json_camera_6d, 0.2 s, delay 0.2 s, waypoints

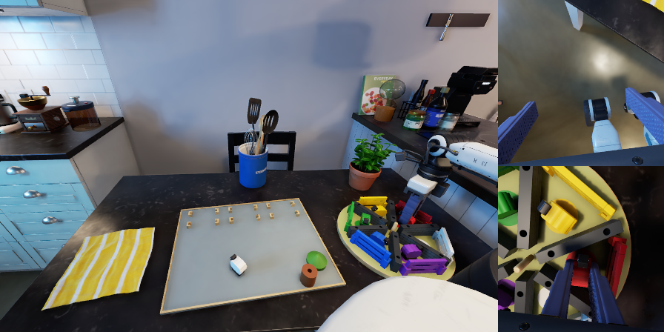R 509 169 654, 0 86 52, 85 -27 45, 21. L -362 267 186, 0 86 51, 74 -35 57, 128. Base. Head -42 31. Camera 525, 0 -86 -51
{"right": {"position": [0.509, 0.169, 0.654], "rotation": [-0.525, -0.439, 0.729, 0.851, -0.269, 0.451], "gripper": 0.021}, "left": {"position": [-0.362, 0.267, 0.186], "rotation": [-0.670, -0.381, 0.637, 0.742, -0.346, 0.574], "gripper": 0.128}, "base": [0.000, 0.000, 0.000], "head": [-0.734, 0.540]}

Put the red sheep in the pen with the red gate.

{"right": {"position": [0.509, 0.169, 0.654], "rotation": [-0.524, -0.436, 0.732, 0.852, -0.265, 0.452], "gripper": 0.031}, "left": {"position": [-0.361, 0.267, 0.186], "rotation": [-0.670, -0.381, 0.637, 0.742, -0.345, 0.575], "gripper": 0.128}, "base": [0.000, 0.000, 0.000], "head": [-0.734, 0.540]}
